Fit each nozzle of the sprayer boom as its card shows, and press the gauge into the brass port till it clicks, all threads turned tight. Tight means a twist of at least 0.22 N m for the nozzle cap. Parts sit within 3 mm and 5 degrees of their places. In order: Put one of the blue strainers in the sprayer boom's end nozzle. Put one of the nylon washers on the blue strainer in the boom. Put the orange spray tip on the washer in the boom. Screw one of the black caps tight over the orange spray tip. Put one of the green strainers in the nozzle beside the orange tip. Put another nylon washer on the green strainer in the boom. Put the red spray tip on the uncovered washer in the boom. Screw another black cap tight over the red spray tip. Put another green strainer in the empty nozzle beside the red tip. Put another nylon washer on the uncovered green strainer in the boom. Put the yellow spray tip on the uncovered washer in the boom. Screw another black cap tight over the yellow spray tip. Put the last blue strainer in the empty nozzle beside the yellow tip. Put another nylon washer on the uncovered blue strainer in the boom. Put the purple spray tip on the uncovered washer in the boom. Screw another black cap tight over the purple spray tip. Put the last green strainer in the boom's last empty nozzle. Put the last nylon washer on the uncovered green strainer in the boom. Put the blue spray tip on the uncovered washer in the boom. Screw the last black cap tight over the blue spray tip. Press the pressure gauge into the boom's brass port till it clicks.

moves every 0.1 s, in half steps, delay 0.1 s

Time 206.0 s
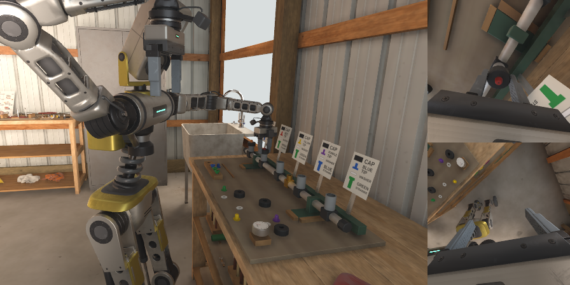C513 R474508404500600500480500402110e407474389 L564592592500600500595500530045e493531606

L500500500500612500500
L500500500500610500500
L500500500500610500500
L500500500500612500500
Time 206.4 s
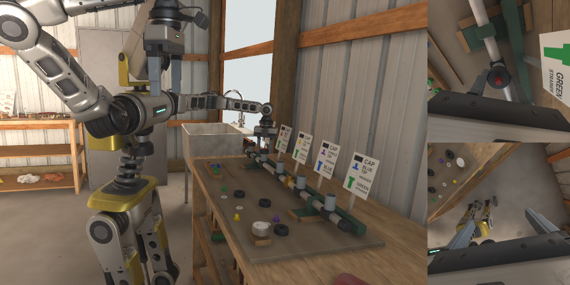C513 R474508404500600500480500402110e407474389 L564592592500600500587500451045e493530606

L500500500500612500500e498496501
L500500500500610500500
L500500500500610500500
L500498500500612500500
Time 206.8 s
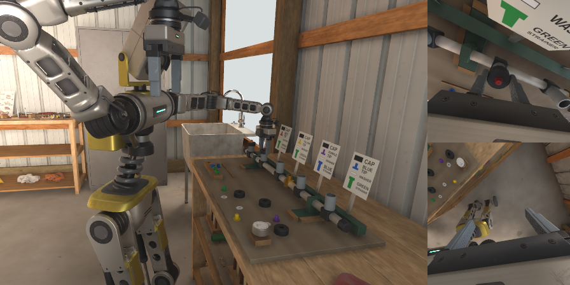C513 R474508404500600500480500402110e407474389 L564592592500600500523500403045e493530606

L500498500500612500500
L500498500500610500500e503492500
L500498500500610500500
L500498500500610500500
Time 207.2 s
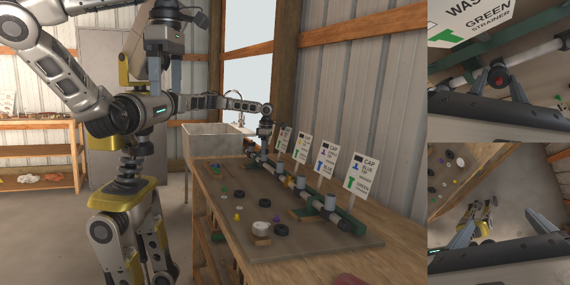C513 R474508404500600500480500402110e407474389 L564592592500600500445500417045e493530606

L500498500500612500500
L500498500500612500500
L500498500500610500500
L500498500500610500500
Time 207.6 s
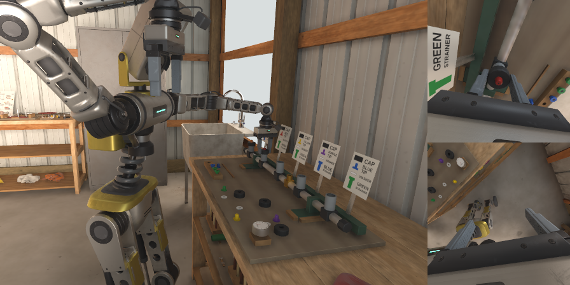C513 R474508404500600500480500402110e407474389 L564592592500600500401500483045e493531606

L500498500500612500500e504494499
L500498500500612500500
L500498500500610500500
L500498500500610500500
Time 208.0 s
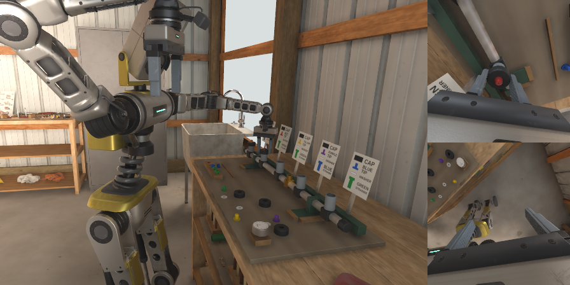C513 R474508404500600500480500402110e407474389 L564592592500600500421500561045e493530606

L500498500500612500500
L500498500500612500500
L500498500500604500500
L500496500500564500500e498494501
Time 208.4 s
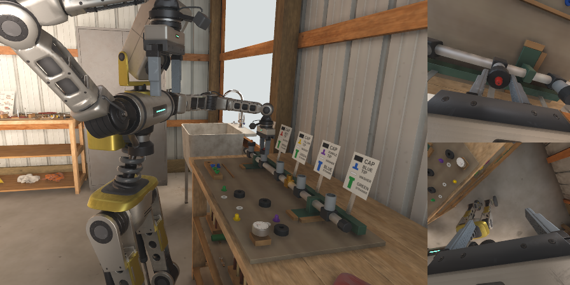C513 R474508404500600500480500402110e407474389 L564592592500600500489500599045e493531606

L500496500500524500500
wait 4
L500494500
hold
L500492500
hold
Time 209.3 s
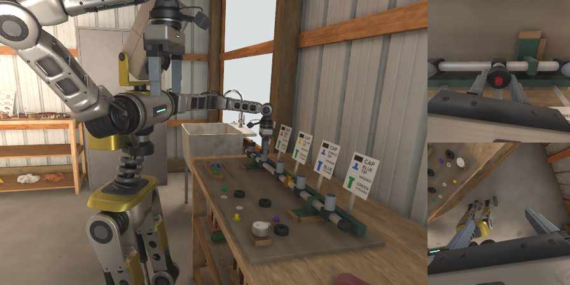C513 R475508404500600500480500402110e407474389 L564592592500600500499500600045e493530606

hold
L500498500
hold
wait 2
L500496500500454500512
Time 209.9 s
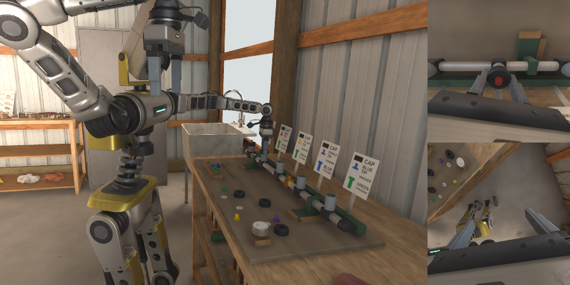C513 R474508404500600500480500402110e407474389 L564592592500600500499500600045e493530606

L500494500500408500500
L500494500500390500500
L498500501501390502500
L498502501501390502500
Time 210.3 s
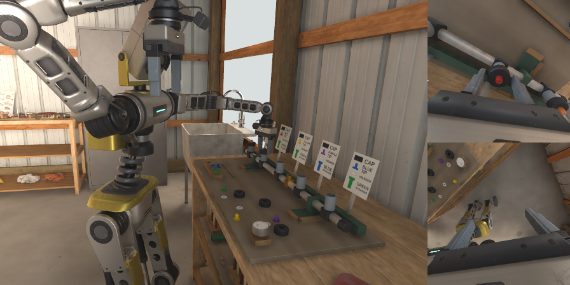C513 R474508404500600500480500402110e407474389 L564591592500600500432500574057e493531606

L500500500500390500500e503494500
L500500500500390500500
L500500500500388500500
L499502498500388500500
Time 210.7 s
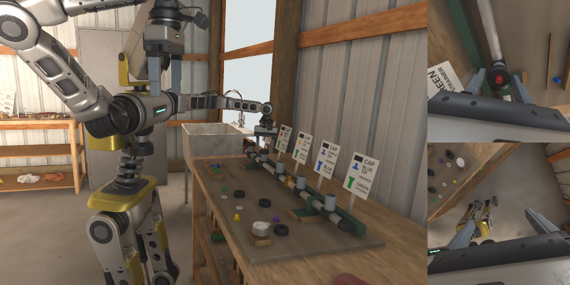C513 R474508404500600500480500402110e407474389 L564591592500600500400500501057e494530606

L500500500500390500500
L498500501500390500500
L500500500500390500500e498494501
L500500500500390500500
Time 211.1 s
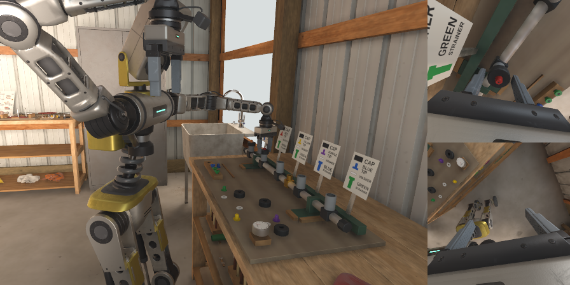C513 R474508404500600500480500402110e407474389 L564591592500600500431500428057e493530606

L500498500500388500500
L500500500500388500500
L500500500500390500500
L500500500500390500500
